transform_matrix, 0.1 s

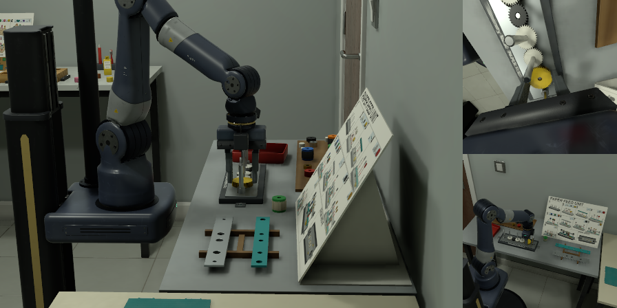R 371 -171 42, 0 0 -100, 100 -1 0, 46. Base. Camera 464 -1880 570, -7 96 -27, 100 6 -2
matrix: 0.008 1.000 -0.002 0.371 1.000 -0.008 0.000 -0.171 0.000 -0.002 -1.000 0.042; gripper: 0.046
base: 0.000 0.000 0.000

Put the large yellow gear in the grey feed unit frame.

matrix: 0.008 1.000 -0.002 0.371 1.000 -0.008 0.000 -0.171 0.000 -0.002 -1.000 0.040; gripper: 0.036
